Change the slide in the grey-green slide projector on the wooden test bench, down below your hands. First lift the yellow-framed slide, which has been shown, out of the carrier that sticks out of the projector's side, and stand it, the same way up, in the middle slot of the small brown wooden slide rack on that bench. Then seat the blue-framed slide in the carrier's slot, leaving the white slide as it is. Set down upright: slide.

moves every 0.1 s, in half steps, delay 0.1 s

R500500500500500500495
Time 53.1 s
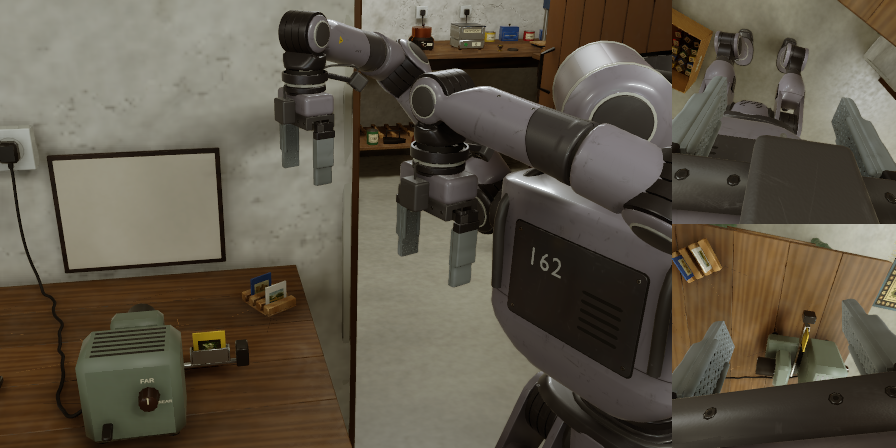C522 R489587515500600500552500415094e530554570 L531597453499600500448500586094e580556401

R497502499500504500500
R497504497500510500489
R492506494500520500500
R487510492500532500495
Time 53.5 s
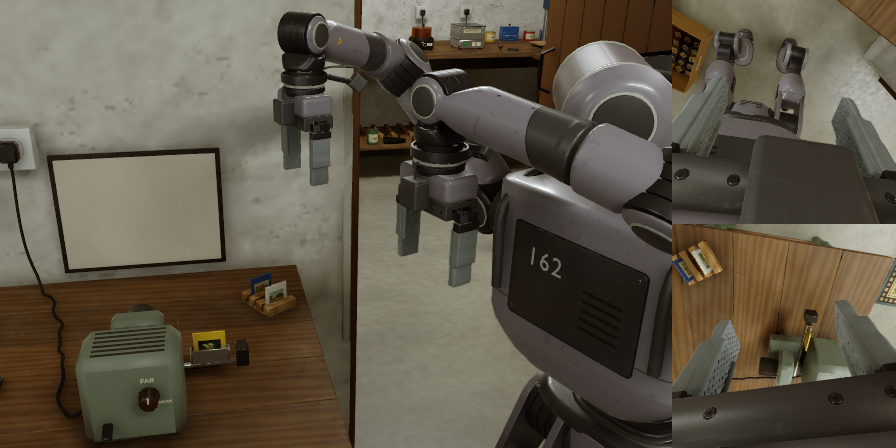C522 R488587514500600500548500412083e530554570 L531597453499600500448500586094e580556401

R481516487500548500500
R476520483500562500495
R470524478500574500500
R465528476500584500494
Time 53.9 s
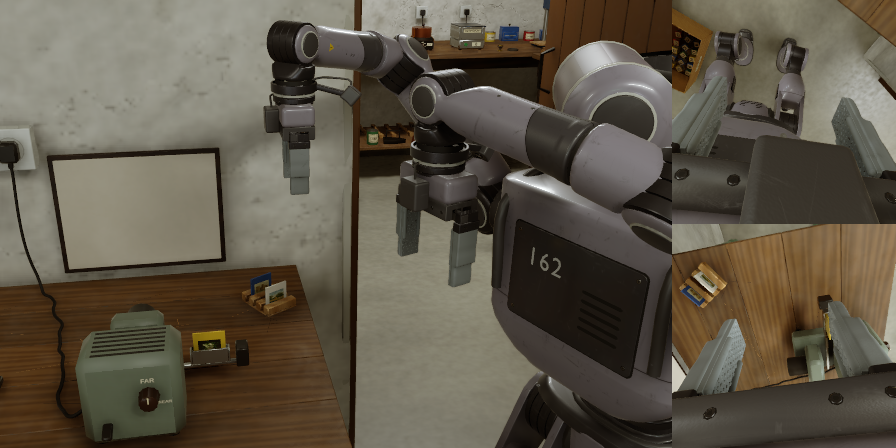C522 R484590511500600500513500401073e529552566 L531597453499600500448500586094e580556401

R464530474500588500500e476498470
R464530474500590500495e468508472
R462532472500590500500e463518476
R462532472500590500495e463520476
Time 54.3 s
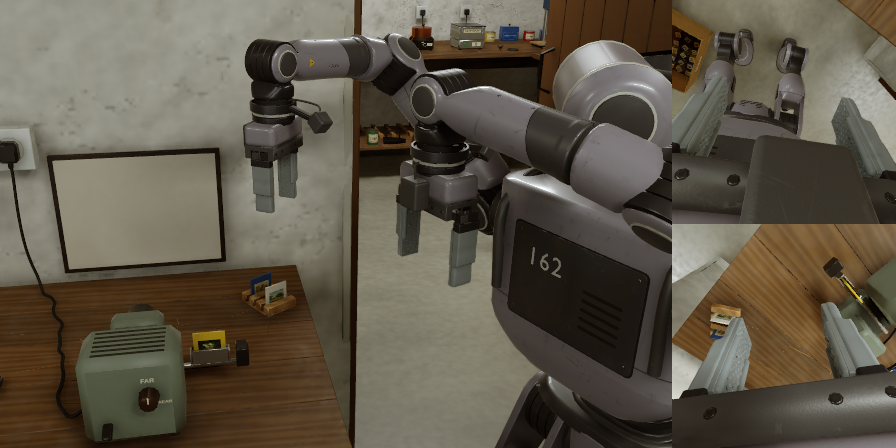C522 R476597506501600501452501412062e525550560 L531597453499600500448500586094e580556401

R462530472501590502500e466518473
R462530474501590502494e468516472
R462530474501590502500e466520473
R462532474500590500495e465526476
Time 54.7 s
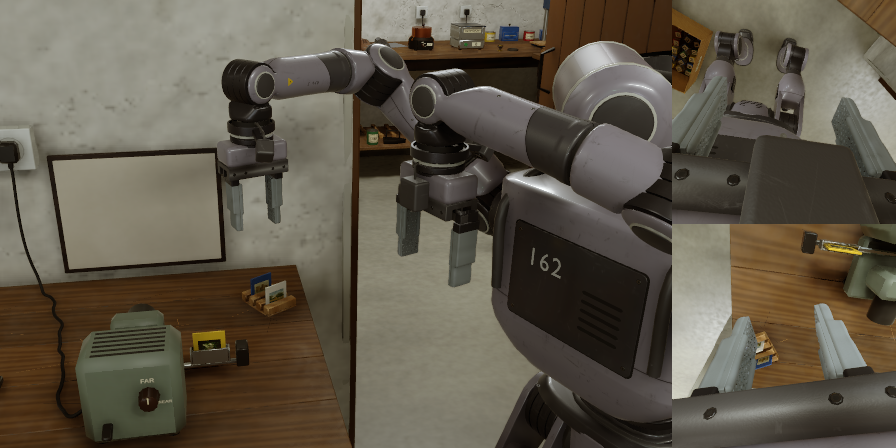C522 R468603500500600501409501458051e518554554 L531597453499600500448500586094e580556401

R462532474498590501500e470524472
R464532472498590501495e471524469
R464532474501590502500e473522469
R465534476501590502494e471524469
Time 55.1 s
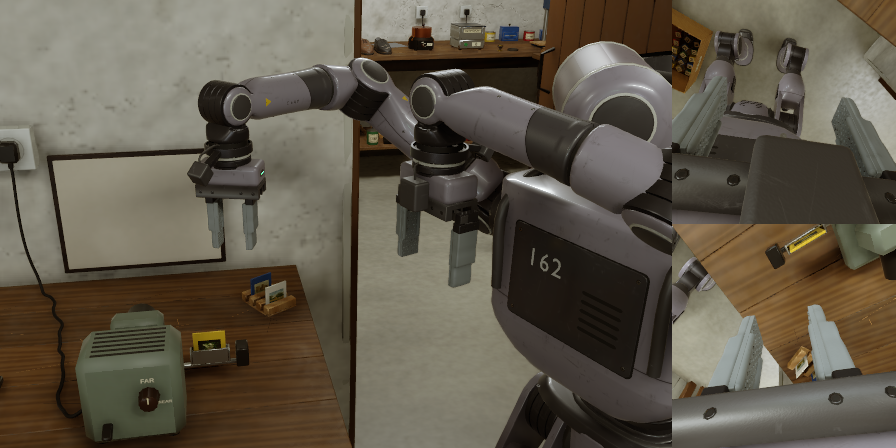C522 R461610494501600500402501521041e511559548 L531597453499600500448500586094e580556401

R467538477500590500500
R470542478500590500500e482518470
R473544481501586502500e482522476
R478548484501578502500e486520482
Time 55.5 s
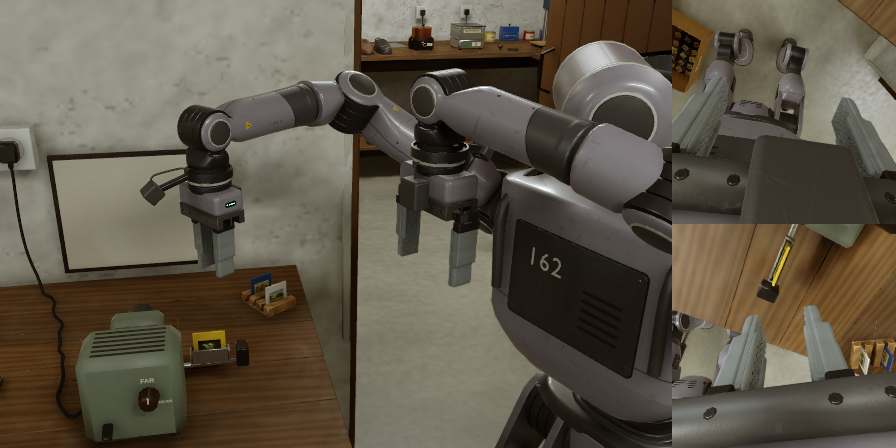C522 R454618490501600500434500576035e506563541 L531597453499600500448500586094e580556401

R484546488501566502500e489514485
R489542491500554500500
R492536496498540501500
R496532499498526501500
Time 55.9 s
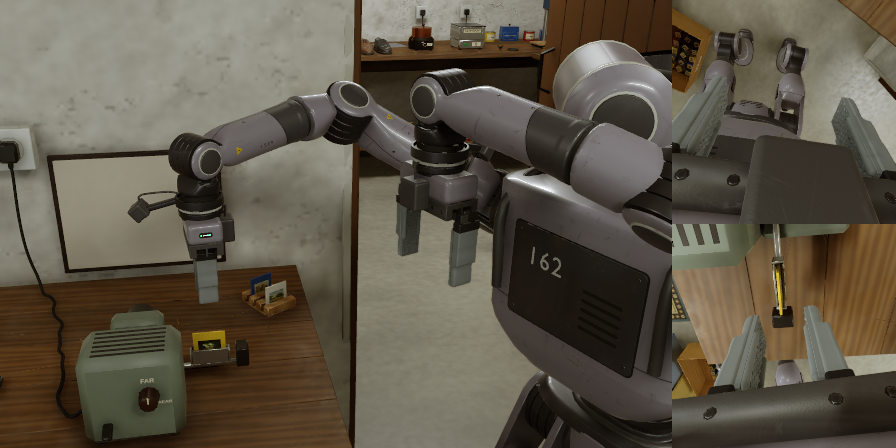C522 R451627487500600500474500596035e504567537 L531597453499600500448500586094e580556401

R498522501500512500500
R499514498500504500500
R499508498
hold
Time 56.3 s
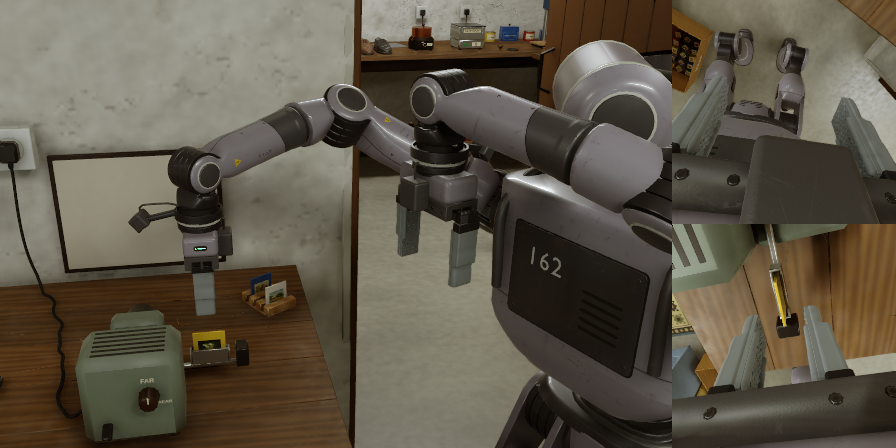C522 R451632487500600500482500598035e503568537 L531597453499600500448500586094e580556401

hold
hold
R502506499
R501518497
R501536496
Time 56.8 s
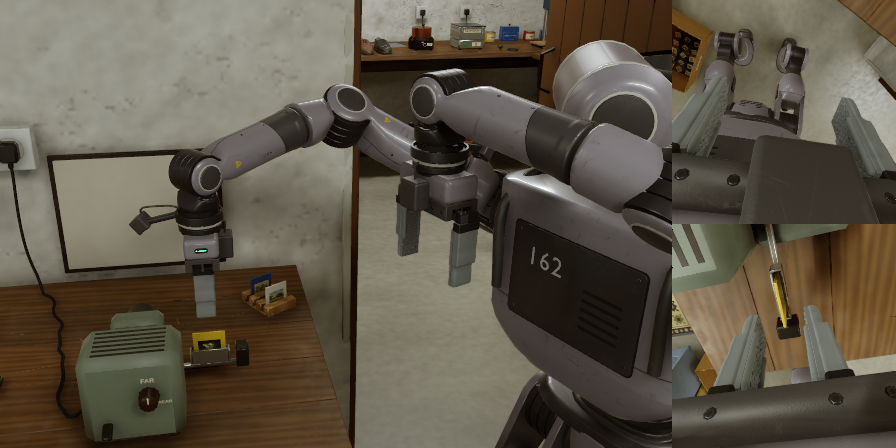C522 R451633487500600500482500598035e503568537 L531597453499600500448500586094e580556401

R501546496500498500500
R501544497
R502536499
R500524500
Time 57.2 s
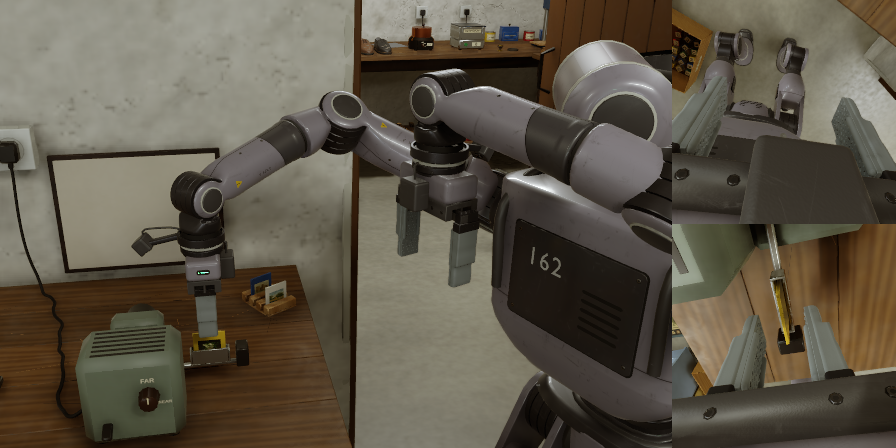C522 R451641486500600500481500598035e501571536 L531597453499600500448500586094e580556401

R500516500
R500508500
R500504500
hold
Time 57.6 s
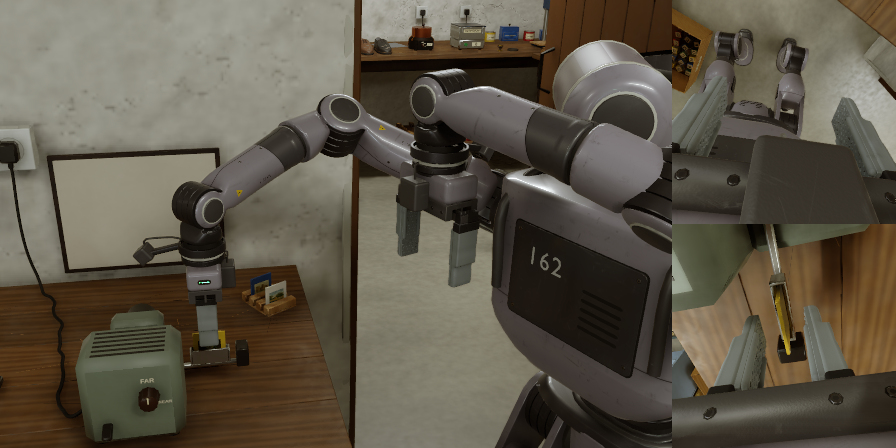C522 R451644486500600500481500598035e501572536 L531597453499600500448500586094e580556401

R500500500500500500465
hold
hold
hold
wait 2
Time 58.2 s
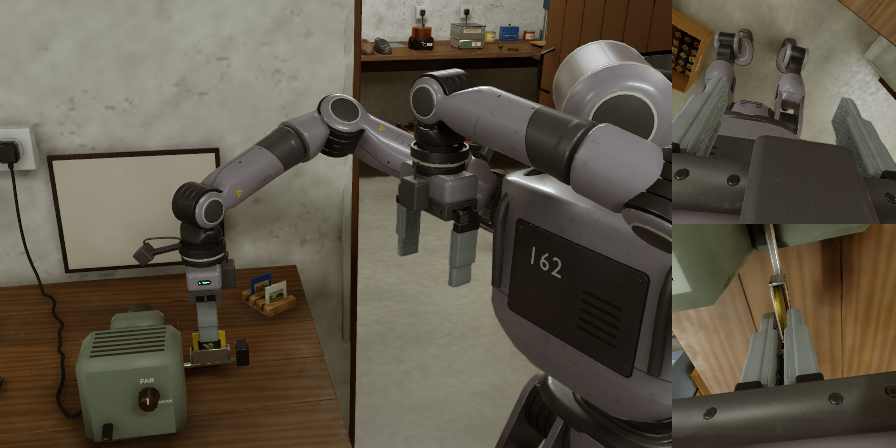C522 R451644486500600500481500598002e501572536 L531597453499600500448500586094e580556401

hold
hold
R500488500
R500476500
R501458502
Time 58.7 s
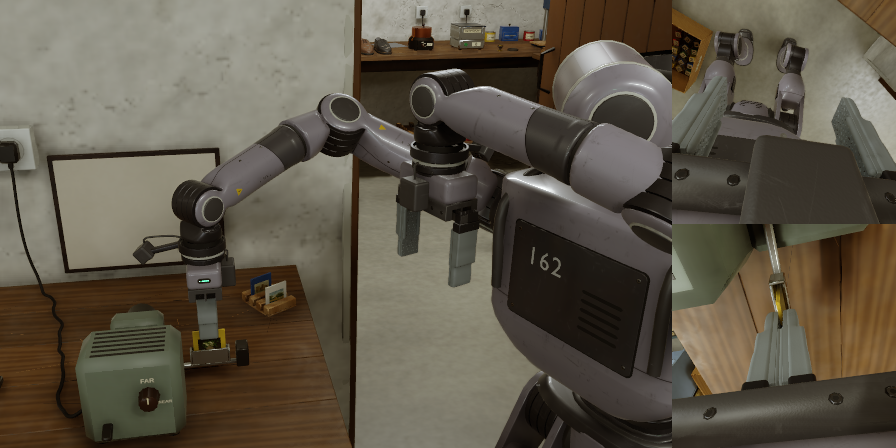C522 R451643486500600500481500598002e501572536 L531597453500600500448500586094e580556401

R502448508
R505448528500496500500
R511458553500492500500
R518476582500486500500e522496581
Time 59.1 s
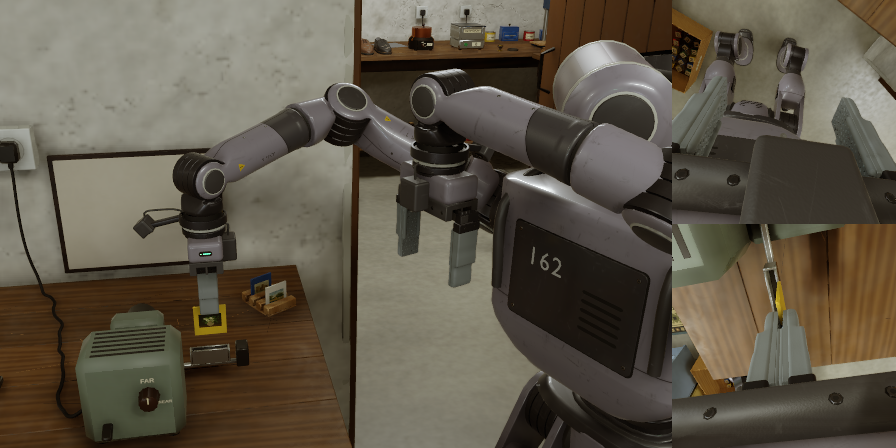C522 R452633490500600500479500598002e503568539 L531597453499600500448500586094e580556401

R523490604502480499500e527508598
R524500614501476497500
R524502614501474497500
R523506612500474500500
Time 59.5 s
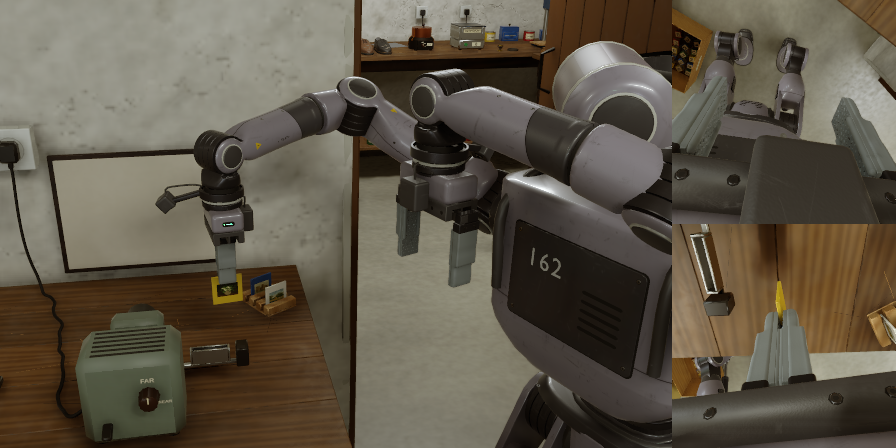C522 R456631511500600500465500594002e509569557 L531597453500600500448500586094e580556401

R523506612500474500500
R524506614502474499500
R524508614502474499500
R523514612502474499500
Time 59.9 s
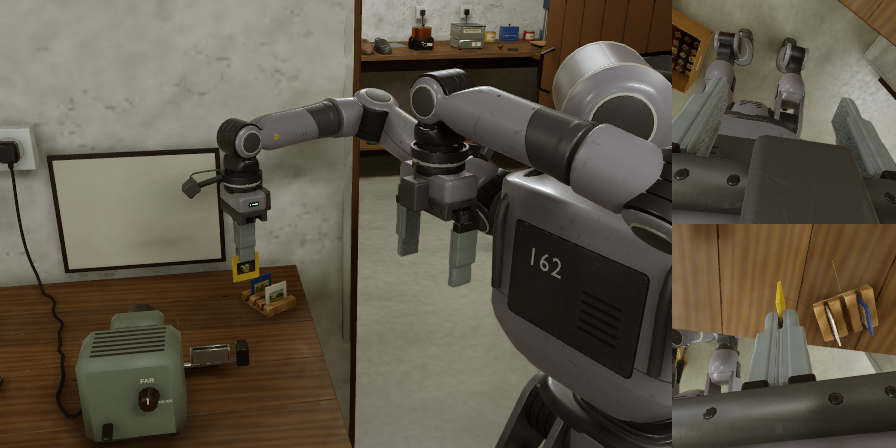C522 R461632535499600500449500586002e518577577 L531597453500600500448500586094e580556401

R522522608501476497500
R519534593501480497500
R514546571502486499500e520620523
R510546543e513584508
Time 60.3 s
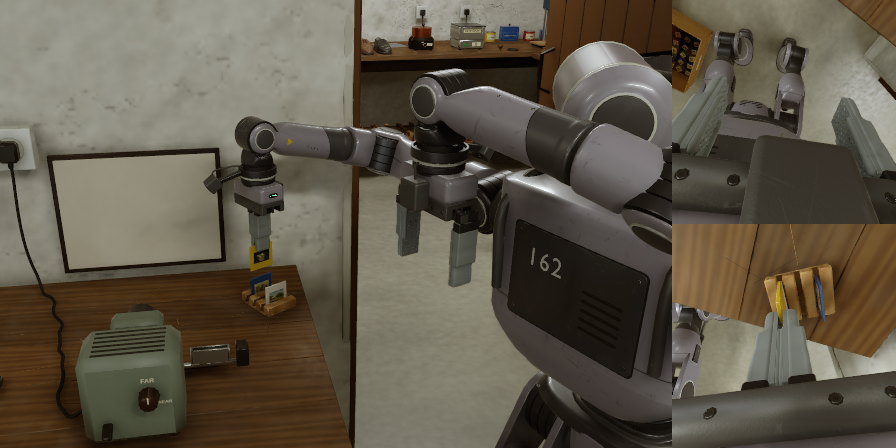C522 R465637555500600499436501576002e525599590 L531597453499600500448500586094e580556401

R505538523e509544503
R502518506502500499500e502516499
R501506502
hold
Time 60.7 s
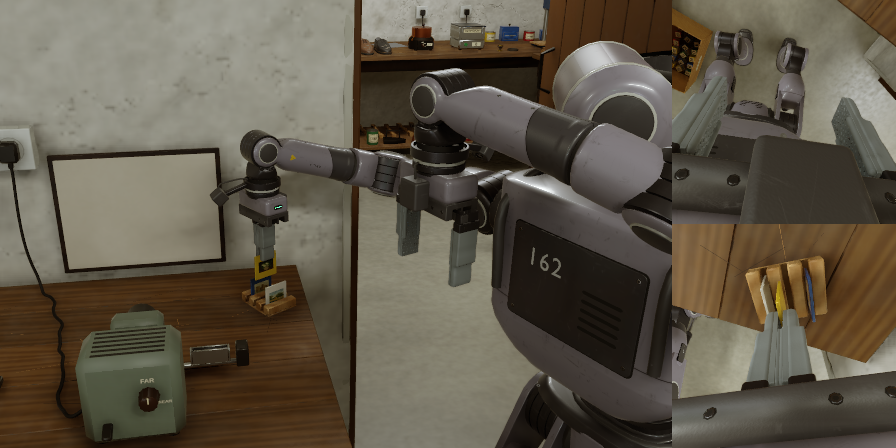C522 R466643560500600500434500575002e527611591 L531597453499600500448500586094e580556401

hold
R501512504
R502524508
R503542510
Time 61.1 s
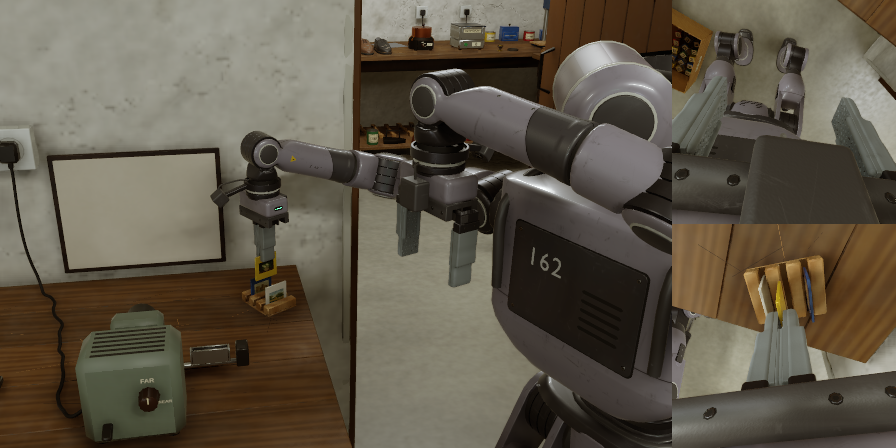C522 R466645560500600500434500575002e527612591 L531597453499600500448500586094e580556401

R503552510e514524504
R504546505502500499500
R503530501
R500522500
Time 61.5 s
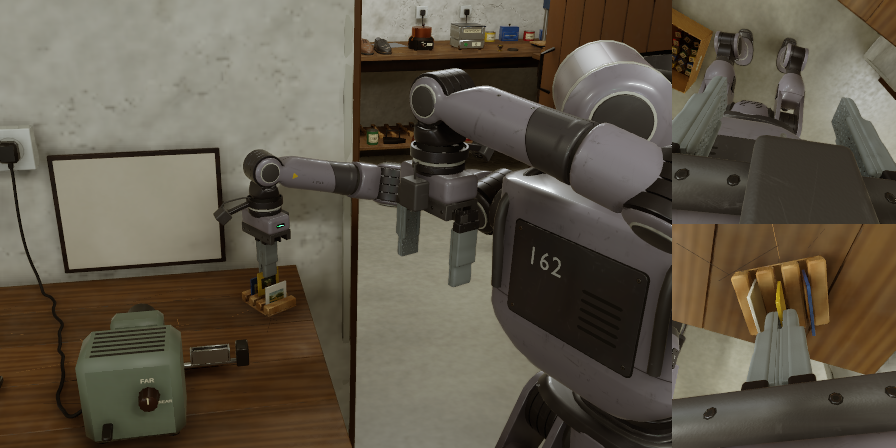C522 R467654562500600501434500575002e530617591 L531597453499600500448500586094e580556401

R500520500
R500520500
R500516500
R500510500
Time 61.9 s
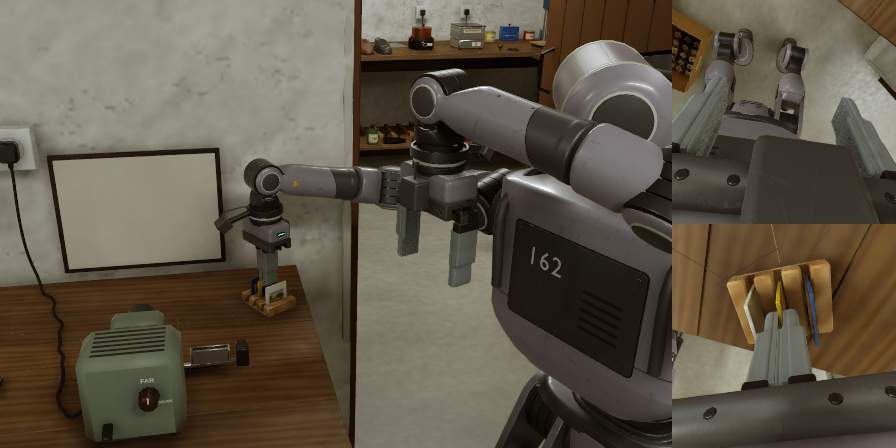C522 R467658562500600501434499575002e530618591 L531597453499600500448500586094e580556401

hold
hold
R500500500
R500498500500500500512
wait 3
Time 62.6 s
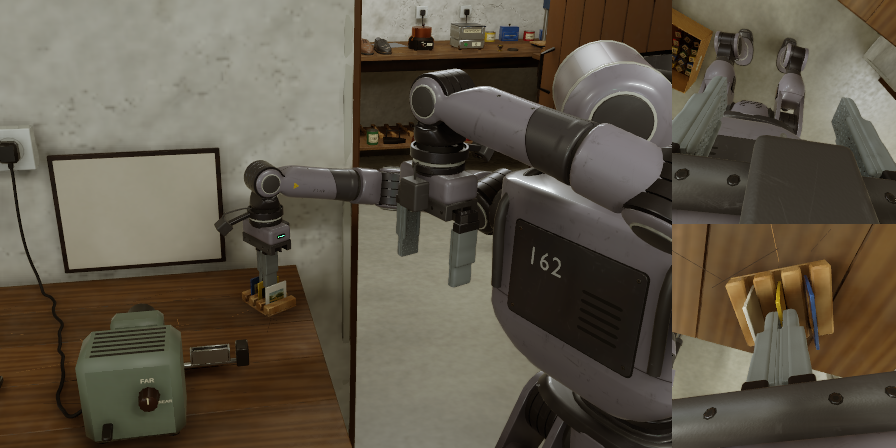C522 R467658562500600501434499575002e531619591 L531597453499600500448500586094e580556401

hold
hold
R500498500
R500492500
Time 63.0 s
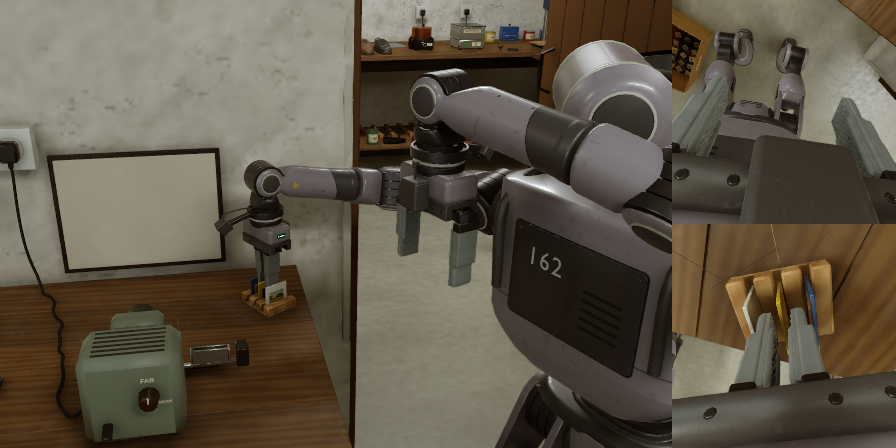C522 R467658562500600501434499575014e531619591 L531597453499600500448500586094e580556401

R498484501
R498472501
R496466506
R490470514
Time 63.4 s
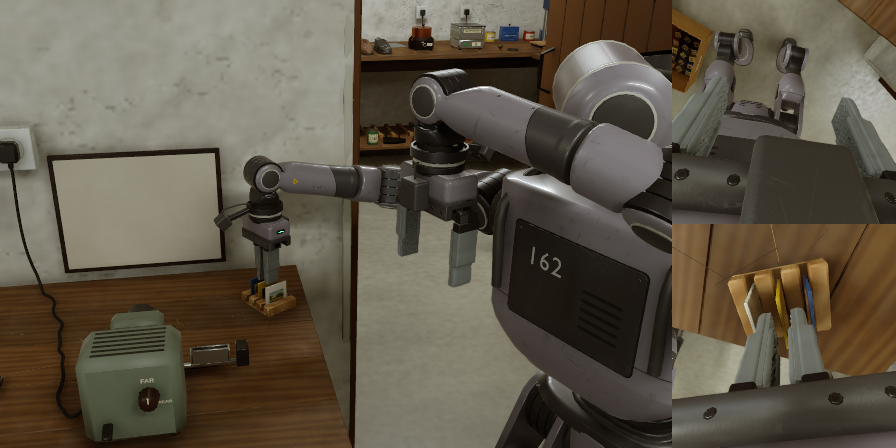C522 R466655562500600501434499575014e530618591 L531597453499600500448500586094e580556401

R483480520
R481492521
R485500518
R490500509
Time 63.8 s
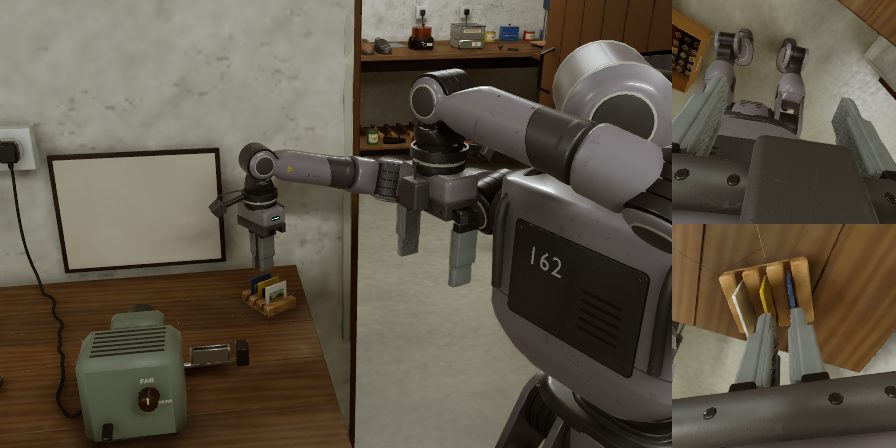C522 R464651565500600501434500575014e529614591 L531597453499600500448500586094e580556401

R497500503
hold
hold
R502510499
R502522499
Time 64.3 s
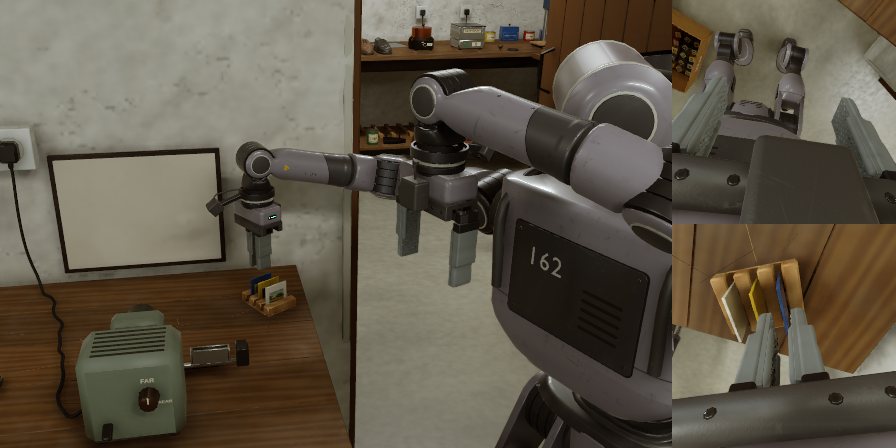C522 R462651566500600501434499575014e528612591 L531597453499600500448500586094e580556401

R500532500
R500534500
R500528500
R500520500
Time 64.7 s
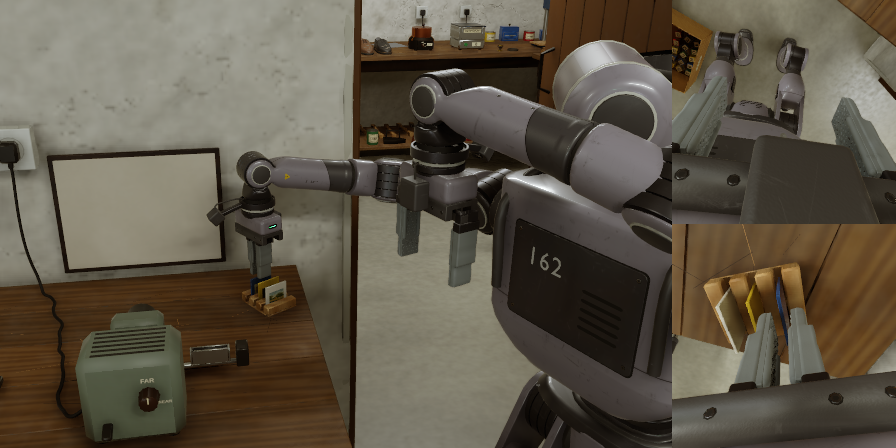C522 R463656566500600501434499575014e529615591 L531597453499600500448500586094e580556401

R500510500
hold
hold
R500500500500500500486
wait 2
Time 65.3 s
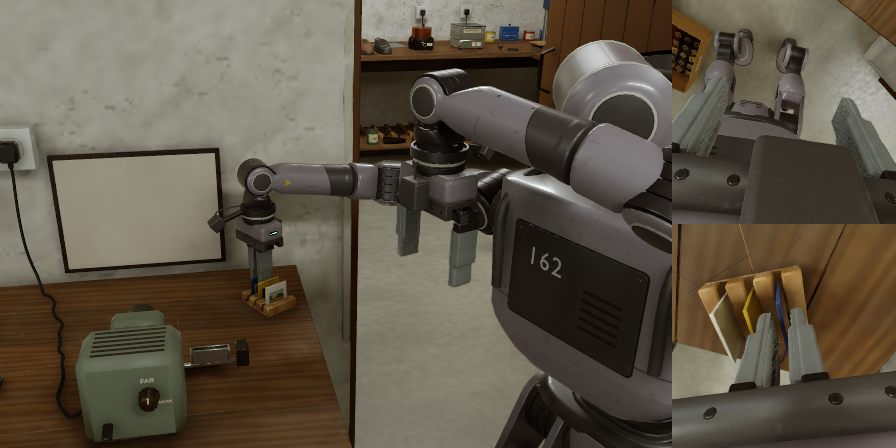C522 R463659566500600501434499575014e529616591 L531597453499600500448500586094e580556401

hold
hold
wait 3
R500490500
R500476500
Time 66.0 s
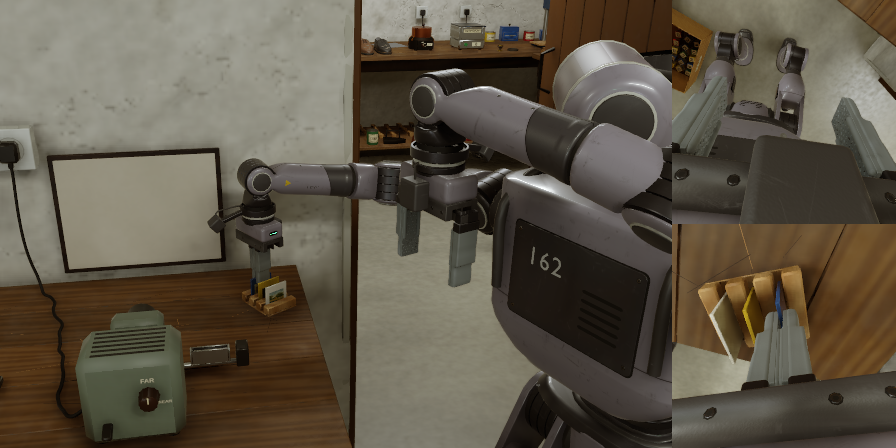C522 R463659566500600501434499575002e529616591 L531597453499600500448500586094e580556401

R500456500
R499438498
R499418496
R497408490500502500500
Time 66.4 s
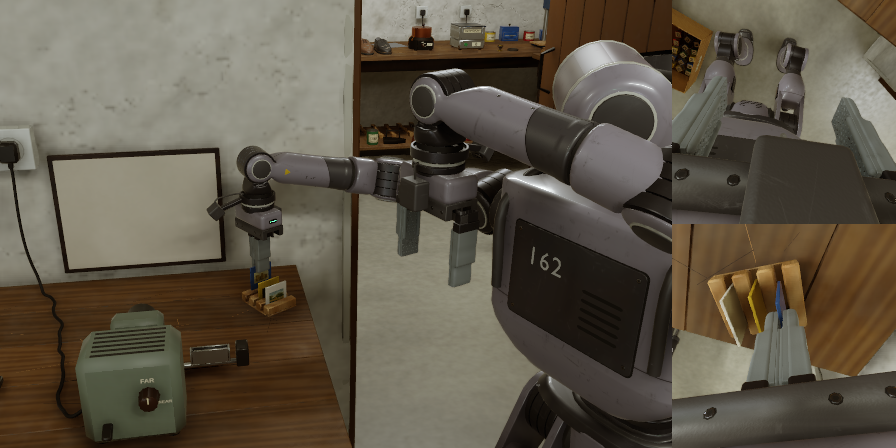C522 R463651566500600501434499575002e528613591 L531597453499600500448500586094e580556401

R495414472500506500500
R493430452500512500500
R489450426500516500500e479406475
R485466408498520501500
